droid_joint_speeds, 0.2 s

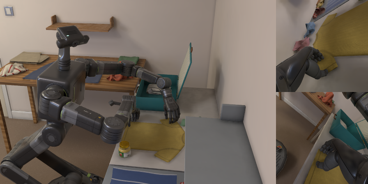R joints 83 17 -91 106 76 -51 0, 363 111 16, 0 1 -100, 0 100 1, 39, tips 15 20 125, 21 74 125, 4 74 125, -12 75 122, -28 77 109. L joints 81 43 -79 79 95 -53 -29, 590 174 16, 0 0 -100, -52 86 -1, 40, tips 15 -20 125, 21 -74 125, 4 -74 125, -12 -75 122, -27 -77 109. Torso joints 208. Base. Camera 636 -1375 951, -13 89 -44, 99 15 0

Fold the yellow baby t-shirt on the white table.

[0.00, 0.02, 0.00, 0.02, 0.00, 0.00, -0.01, 0.69, 0.001, 0.032, 0.000, 0.000, -0.021, 0.000, 0.000, -0.026, 0.000, 0.000, -0.024, 0.000, 0.000, -0.024, 0.000, 0.01, -0.03, 0.00, -0.03, 0.00, -0.01, -0.01, 0.69, -0.001, -0.030, -0.003, 0.000, 0.021, 0.000, 0.000, 0.023, -0.001, 0.000, 0.024, 0.000, 0.000, 0.024, 0.000, 0.000, 0.000, 0.000, 0.00]
